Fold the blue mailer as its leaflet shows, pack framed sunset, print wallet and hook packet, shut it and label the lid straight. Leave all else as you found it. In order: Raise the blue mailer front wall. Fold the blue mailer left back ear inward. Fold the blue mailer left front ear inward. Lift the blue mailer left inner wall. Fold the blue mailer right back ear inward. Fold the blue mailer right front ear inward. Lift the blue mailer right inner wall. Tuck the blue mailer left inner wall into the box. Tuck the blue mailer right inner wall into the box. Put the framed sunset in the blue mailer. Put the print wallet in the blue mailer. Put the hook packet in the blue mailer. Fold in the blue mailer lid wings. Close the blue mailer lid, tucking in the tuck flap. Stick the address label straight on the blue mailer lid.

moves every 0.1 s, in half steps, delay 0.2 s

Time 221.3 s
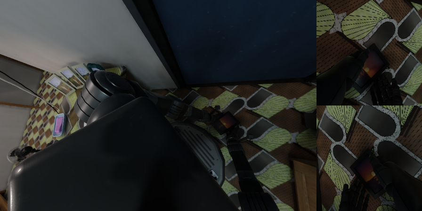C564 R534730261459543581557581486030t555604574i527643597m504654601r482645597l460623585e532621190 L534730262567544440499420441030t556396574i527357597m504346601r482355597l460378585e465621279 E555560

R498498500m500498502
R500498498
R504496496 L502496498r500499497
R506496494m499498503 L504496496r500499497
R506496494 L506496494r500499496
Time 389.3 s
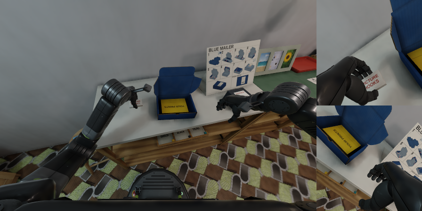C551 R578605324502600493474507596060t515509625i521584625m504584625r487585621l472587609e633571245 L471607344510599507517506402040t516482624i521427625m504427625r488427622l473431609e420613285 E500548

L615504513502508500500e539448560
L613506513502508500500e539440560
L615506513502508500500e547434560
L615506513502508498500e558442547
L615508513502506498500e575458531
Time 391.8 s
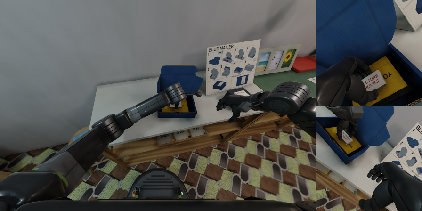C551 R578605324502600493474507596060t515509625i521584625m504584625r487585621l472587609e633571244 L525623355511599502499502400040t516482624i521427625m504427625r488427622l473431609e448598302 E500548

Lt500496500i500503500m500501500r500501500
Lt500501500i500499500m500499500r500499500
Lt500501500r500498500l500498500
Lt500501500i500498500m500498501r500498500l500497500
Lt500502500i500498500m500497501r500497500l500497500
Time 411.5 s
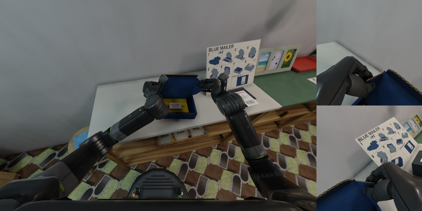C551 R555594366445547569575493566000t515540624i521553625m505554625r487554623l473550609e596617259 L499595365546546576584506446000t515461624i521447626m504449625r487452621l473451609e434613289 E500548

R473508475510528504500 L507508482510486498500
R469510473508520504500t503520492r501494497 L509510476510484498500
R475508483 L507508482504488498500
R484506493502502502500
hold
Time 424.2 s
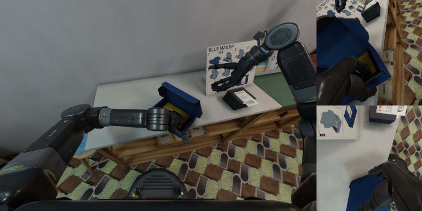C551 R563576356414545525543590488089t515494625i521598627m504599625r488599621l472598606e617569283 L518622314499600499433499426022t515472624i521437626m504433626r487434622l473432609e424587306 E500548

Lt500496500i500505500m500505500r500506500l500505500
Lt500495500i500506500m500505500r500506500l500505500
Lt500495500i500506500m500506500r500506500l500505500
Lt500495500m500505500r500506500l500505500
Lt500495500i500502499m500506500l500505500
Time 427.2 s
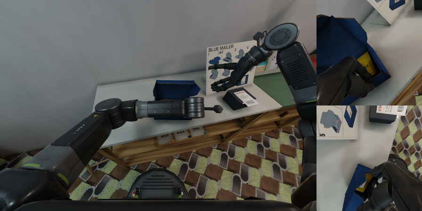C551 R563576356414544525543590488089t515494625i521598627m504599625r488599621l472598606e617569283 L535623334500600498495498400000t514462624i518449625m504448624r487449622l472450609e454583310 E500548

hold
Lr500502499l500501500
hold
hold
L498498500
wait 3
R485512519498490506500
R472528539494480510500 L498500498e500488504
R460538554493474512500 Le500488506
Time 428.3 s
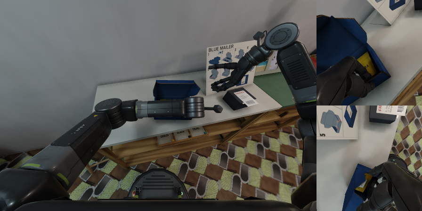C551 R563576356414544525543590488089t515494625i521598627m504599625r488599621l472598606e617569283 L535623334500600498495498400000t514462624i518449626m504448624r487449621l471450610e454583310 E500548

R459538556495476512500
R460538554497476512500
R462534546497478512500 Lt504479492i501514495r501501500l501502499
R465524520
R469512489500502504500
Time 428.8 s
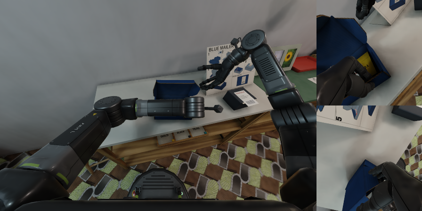C551 R554585367407536504535593491089t515494625i521598627m504599625r488599621l472598606e606572294 L535622334500600498495498400000t514462624i518449626m504448624r487449621l471450610e454581310 E500548

R477506471500518502500 L498500498
R483502469500530506500
R485500475500536508500
R485500481500536508500r499500500
R485500485500536508500
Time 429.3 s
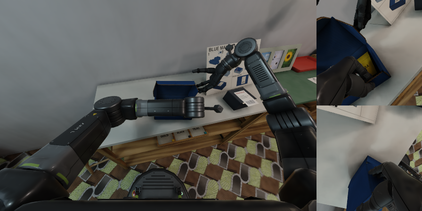C551 R548588365406531513530595488089t515494625i521598627m504599625r488600621l472598606e605576293 L535622334500600499495499400000t515462624i519449626m505448624r488449622l471451609e454581310 E500548

R487500489500536508500 Lt503478491i500513495m499501500l502501499
R488498491500536508500r498498501
R488498491500534508500
R490498494500522506500
R496498496500508502500r499497501 Ll500499500
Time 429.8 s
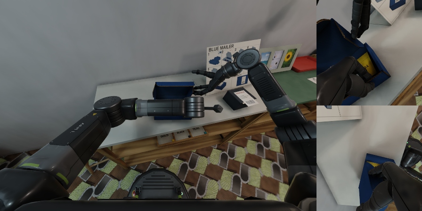C551 R546588364412526541519596480089t515494625i521598627m504599625r488601621l472598606e611581284 L535622334500600499495499400000t514462624i519449626m503448624r488449622l472451609e454581310 E500548

R500498500500490498500
R504498502500478496500
R506496506500470494500
R508496504500470494500
R510502492498474490500
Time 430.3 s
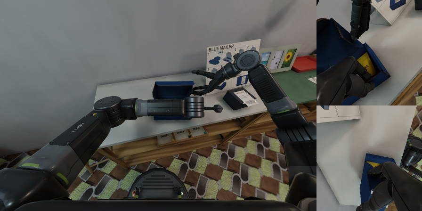C551 R546588363412526539520596481089t515494625i521598627m504599625r487599622l472598606e612582283 L535622334500600499495499400000t514462624i519449626m503448624r488449622l472450609e454581311 E500548

R513506479497482488500
R511504481498490492500
Rr500501499
hold
R496498498
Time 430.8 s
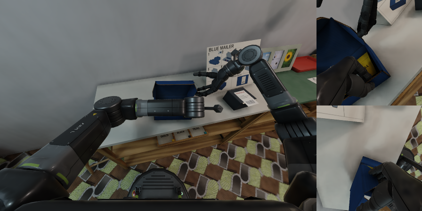C551 R549589361408532523529594484089t515494625i521598627m504599625r487598622l472598606e611579286 L535622334500600499495499400000t514462624i519449626m503448624r488449622l472450609e454581311 E500548

hold
R504498498
R520498497
R526498497m499500500
hold
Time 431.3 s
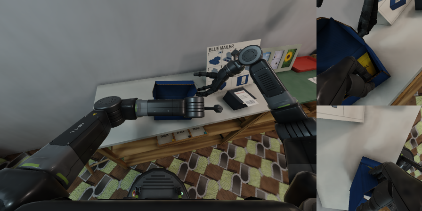C551 R550589361408532523529594484089t515494625i521598627m504599625r487599621l472598606e611579286 L535622334500600499495499400000t514462624i519449626m503448624r488449622l473450609e454581310 E500548

R504498498500500498500
hold
Rm501500500
Lt503484494i501512496m500501500
Lt501494498i501504499m500501500
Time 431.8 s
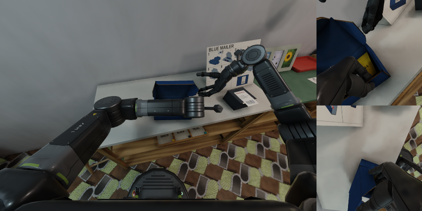C551 R553589361409533523530594484089t515494625i521598627m504599625r487599621l472598606e612579285 L535622334500600499495499400000t514462624i519449626m503448624r488449622l473450609e454581310 E500548

Lt500501500i499499500m500499500r500499500
Lt500501500i499498500m500498500r500498500l500498500
Lt500501500i499497501m500497500r500497500l500497500
Lt500501500i499495501m500497500r500497500l500497500
Lt500505500i499491500m500494500r500493500l500494500
Lt501510500i500483499m500489501r500489500l500486500
Lt501512500i502487498m500487501r500485500l499486501
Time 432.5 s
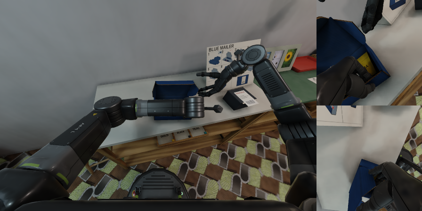C551 R553590361409533523530594484089t515494625i521598627m504599625r487599621l472598606e612579285 L535623334500600498495498400004t514465624i518447626m503445624r488446622l473447609e454581310 E500548

Lt501507500i502489499r500491500l498487501
Li502496500m501495500r500494500l500492500
hold
L498490498t500501500m500498500r500498500
L494454496t500506500i500494500m500493500r500493500l501493500e499452516
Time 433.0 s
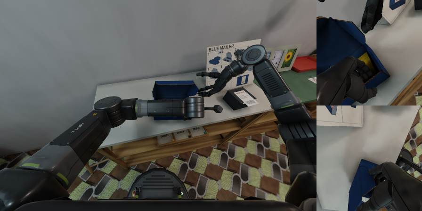C551 R553589361409533523530594484089t515494625i521598627m504599625r487599621l472598606e612579285 L535623334500600498495498400030t515476624i520430625m504431625r488431622l471429609e454581310 E500548

L490416492500500498500t500512500i500488500m500488500r500488500l501489500e493408528
L480412495496490492500t500516500i500484500m500485500r500484500l500484500e481406529
L468436495487482487500t500517500i500483500m500483500r500485500l500484498e469438519
L458462498481474483500t500518500i500483500m500483500r500484500l500486496e458478510
L454468500481470481500r500488500l500491496
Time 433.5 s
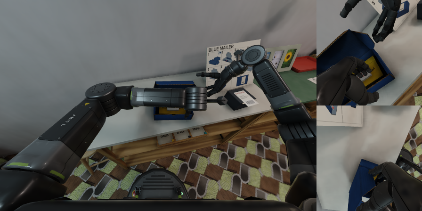C551 R553590361409533523530594484089t515494625i521598627m504599625r487599621l472598606e612579285 L532610333503600497499497400059t515490625i521416625m504416625r488416622l472412609e452568314 E500548

L452476498481470479500
R498498498 L450478498481470479500l500498499e444502503
L448478500479470479500e440488503
L448478500479470481500e438480501
L450478498479470479500e438480499
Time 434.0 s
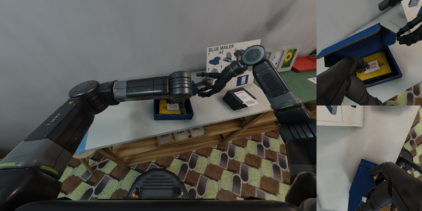C551 R553590361409533523530594484089t515494625i521598627m504599625r487599621l472598606e612579285 L523603332523596485521480404088t515505625i521402625m504402625r488401622l473403606e440567315 E500548

L450478498481470479500e438490495
L450478498481470479500
L450478498481472481500
L448480496479470481500
L448480496479470479500
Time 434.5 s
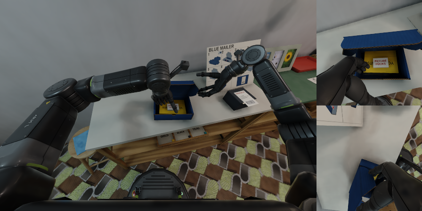C551 R553590361409533523530594484089t515494625i521598627m504599625r487599621l472598606e612579285 L512598332545587479538460416088t515505625i521402625m504402625r488401622l473403606e425564314 E500548

L450480496481470479500
R498498500502498500500 L450480496481470479500
R496498508506492500500 L450480496481470481500
R497498516512486497500 L450480496481472481500
R495498524516482495500 L450480496481472479500
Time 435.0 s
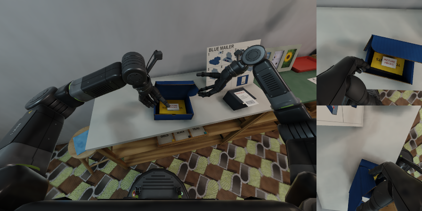C551 R553590361408533523530594485089t515494625i521598627m504599625r487599621l472598606e612579285 L501593331565574480548441436088t515505625i521402625m504402625r488401622l473403606e411569309 E500548

R495498524516480495500 L450480496481470479500
R493498522516478497500 L450480494479470479500
R493498516518478497500 L452480494479470479500
R488500507520478495500 L452480494481470479500e444504461
R484500497518480495500 L452480494481470479500
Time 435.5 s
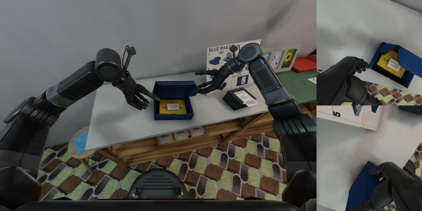C551 R552590366406532512533595501089t515494625i521598627m504599625r487599621l472598606e609578289 L490588330580558488549423459088t515505625i521402625m504402625r488401622l473403606e398572301 E500548

R486498493512488497500 L452480494481470479500
L452482494481472479500
L456482496481472481500
R502498498500500500500 L460484498481470481500
L470488503481470479500
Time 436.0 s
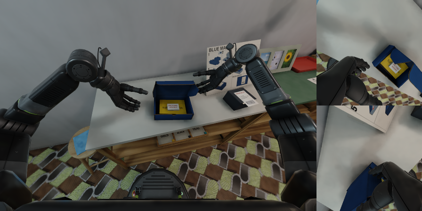C551 R550590366406533505534593515089t515494625i521598627m504599625r487599621l472598606e608579289 L479583329591541502541410483088t515505625i521402625m504402625r488401622l473403606e386573290 E500548

L480494511481472479500
L502506542487482487500
L525520573494492494500
L548532592e569530557
L558536593
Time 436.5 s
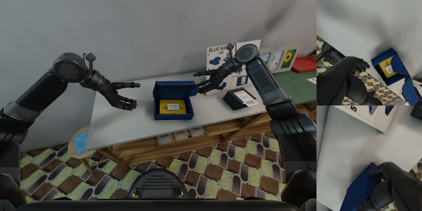C551 R550590366406533505534593515089t515494625i521598627m504599625r487599621l472598606e609579290 L475582335594529517529404503088t515505625i521402625m504402625r488401622l473403606e380575283 E500548

L562538591
L558534583
R498496496 L539522554
hold
hold
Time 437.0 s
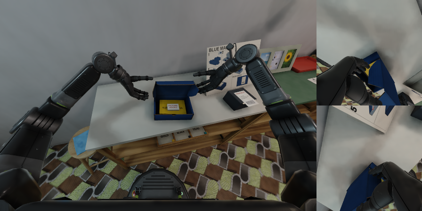C551 R550590366406533505534593515089t515494625i521598627m504599625r487599621l472598606e608579289 L487591357594529516528404504088t515505625i521402625m504402625r488401622l473403606e397580296 E500548

hold
L498498498
R496500496498496500500 L508500500500504500500
R488500491498490498500 L524500501500510500500
R483500485 L530500499500514500500
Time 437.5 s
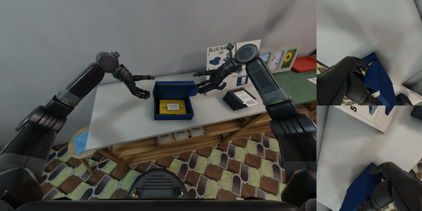C551 R550590366406533504534593515089t515494625i521598627m504599625r487599621l472598606e608579289 L488591359594529517529404504088t515505625i521402625m504402625r488401622l473403606e400581298 E500548

R485500483500502502500 L522498499
R489502482500512504500 L512498497
R491500482500516504500 L506496496
R489500484500518504500 L506498496
R489500486500518504500e515504479 L508498498
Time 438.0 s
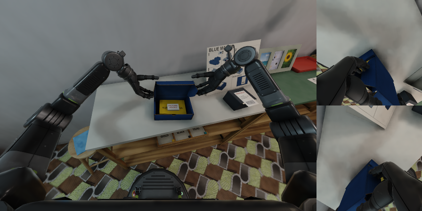C551 R547591363406533505533593514089t515494625i521598627m504599625r487600621l472598606e609580288 L493592359595529510529404502088t515505625i521402625m504402625r488401622l473403606e404580301 E500548

R487502489500518504500r500500501 L508498498
R487500489500518504500 L508498498
R483500489498518504500 L508498498
R484498491500518504500 L508498498
R486498493500512504500m499500500r500499500
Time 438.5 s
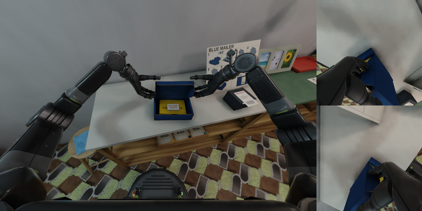C551 R545592361406530519532594509089t515494625i521598627m505599625r488600622l472598606e612582283 L495592359595529510529404502088t515505625i521402625m504401625r488401622l473403606e405580302 E500548

hold
R494498498500502502500 L500498498
hold
Li501500500
Rm499499501
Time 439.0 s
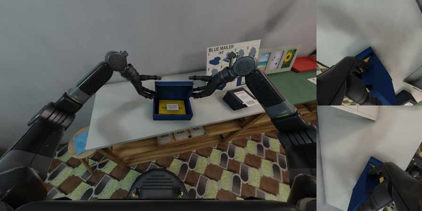C551 R543592360408528526531595506089t515494625i521598627m504600625r488599622l472598606e613583281 L496592359595529510529404502089t515505625i521402625m504401625r488401622l473403606e406581302 E500548

R496500498
R494504496504500500500 L498504498504502498500
R494510494508500498500m499499500 L496512498506502496500m500501500
R492512492510500498500 L496516498508502496500
R494514492510500498500 L496514496510502496500
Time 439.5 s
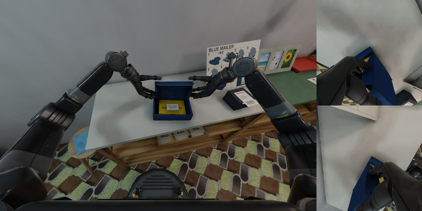C551 R543592360408528527531595508089t515494625i521598627m504599626r488599622l472598606e613583281 L496592359595529510529404500088t515505625i521402625m504402625r488401622l473403606e406581302 E500548

R493512486514498499500 L496512490516504497500
R497510482518496501500 L497510484520504497500i500501500
R497508478520494501500i500502499r500501500 L499508478522504499500i499501500
R497510476520494499500t500506501i500503499m501498500r500497500l500499501 L497510478524504499500
R495510478520494499500t500512502i500501500m501496500 L497510478524504499500
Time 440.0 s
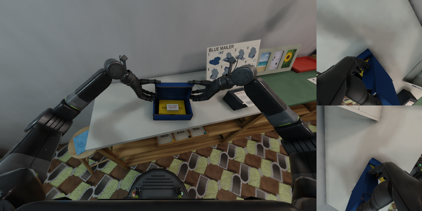C551 R542595357408525528531593519089t515494624i521598627m503599625r488599622l472598606e616586276 L496596357596525511527404488088t515505625i521402625m504402625r488401622l473403606e402584298 E500548

R495512478520494499500t500517502i500498500m500495500 L497512478522504499500
R495512480520494499500 L499512480522504499500
R497514480516496499500t500512501r500498500l500499500 L499512482520504499500
R497508488510498500500t500508500i500499500l500499501 Lm500499500
Rt500504500i500501500 L500500496506502500500
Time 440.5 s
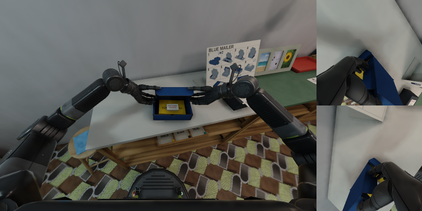C551 R542598353406521528531588536082t515500626i521597627m504597625r488597622l472597606e620587267 L495599352596524512526409469088t515505625i521402625m504402625r488401622l473403606e398588293 E500548

Rt499501500i500502500m500499501
Rt499500500i500503500 L500498500500500500500i500500501
Rt499499500
Ri500502500 Li501500500
Rt499499500m500501500
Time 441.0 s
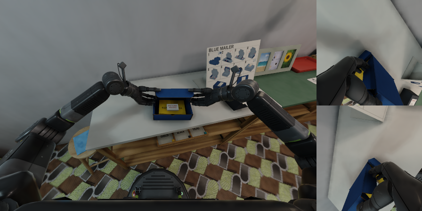C551 R542599352406521528531587539084t516499625i521599626m504596626r488595622l472595607e621588265 L496599352596523512526410466089t515505625i520402626m504401625r488401622l473403606e396589292 E500548

hold
hold
hold
R496502496500488496500 L500502496502508504500
R496504494498476490500t499500500 L500504494504516510500
R496506494497468484500i499501500 L500506494505522514500
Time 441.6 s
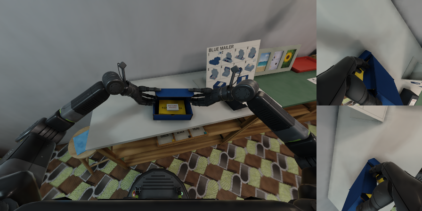C551 R542599352406521528531587538088t516496625i521601626m504597625r488595622l472595607e621588265 L496599352596523512526410466089t515505625i521402625m504401625r488401622l473403606e397589292 E500548

R494506494497468484500t499501500 L500506494505522514500
R494508492495470484500t499503500i500499500m500499500 L502508492505522514500
R494508492495470484500t499506501i500497501m500498500 L502508492507522512500t500498500
R494506492495468484500t499508501i500496501m500497500 L502508492507522512500
R492506492497470484500t499506501i500497501m500498500 L502506492507520514500
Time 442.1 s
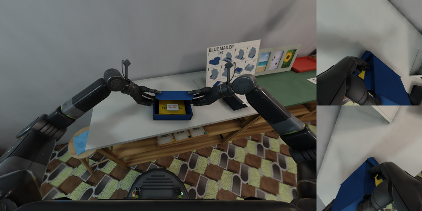C551 R542601350405531506531585544090t516495624i521602625m504598625r488595622l472595607e619586270 L496601350594533498529414459090t515506624i522402625m504401625r488401622l473403606e398587294 E500548

R494510490505476484500t500504501i500498501 L502508490511518514500t500497500i499500500
R495512488513484483500t500502500m500501500 L499510488517514513500
R495512486517488483500t500501500i500499500 L497510486519512515500e494490502
R495510486517488481500 L497508488519510517500t500497501i500501500e498486506
R498508490513488479500 L498506492515510519500e505484512
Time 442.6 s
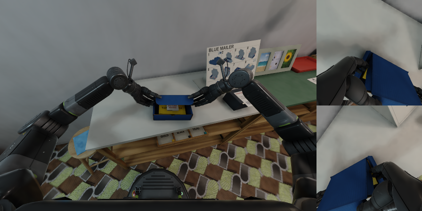C551 R542604347411544488532579552087t515496625i521602626m504595625r488595622l472595607e617585275 L496604347589544487531421447090t515506624i521401625m504401625r488401622l473403606e399585296 E500548

R498506492511488477500 L498506494511512520500
R498504494509488476500t500501500i500501500 L498504494509512522500t500497501i500502500
R498502494507490478500 L498504494509510522500
R498500494505494484500 L500500494507506516500t500496501
L498500496i500499500
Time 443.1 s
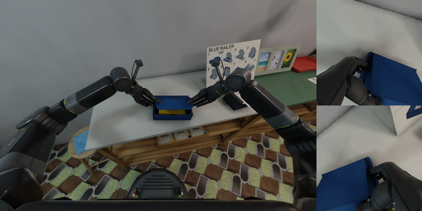C551 R542606345421560485539566564088t515495624i521600626m504596625r488595622l472595607e617584276 L495606346579560484538433436089t515506624i521402625m504401625r488401622l473403606e400581299 E500548

Rt500499500i500499499m500503500r500505500l500504498
hold
Ri500501499 Lt500496500
L494476494
L485438487
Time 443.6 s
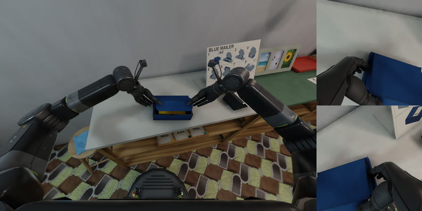C551 R542607345426566485541562567089t515495624i521598627m504598625r488599622l472598605e617583277 L495607345574565484540437433089t515505624i521402625m504401625r488401622l473403606e401580300 E500548

L485404479502502500500t500498500
R500498498 L495394470502502502500t500502500
L507414474506508506500t500503500
L517448483513518513500
Rt499502501 L520476491519526519500e525464521
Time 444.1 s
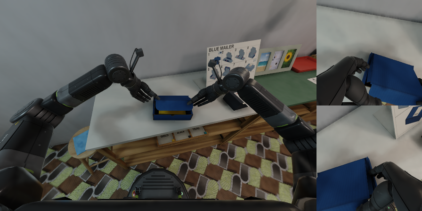C551 R542607344426566485541562567089t515494624i521598627m504599625r488600622l472599605e617583277 L493592342574566484541438433086t515502624i521402625m504401625r488401622l473403606e400573302 E500548

L524488493521528521500
R498498498 L524492491521528521500t500494500i500507500m500506500r500505500l500505502
L528494491521528521500t500489500i500512500m500511500r500510500l500511503
L530494493521528521500t500489500i500513500m500512500r500511500l500512503
Rt499503500 L530496493521528521500t500489500i500513500m500512500r500511500l499510500
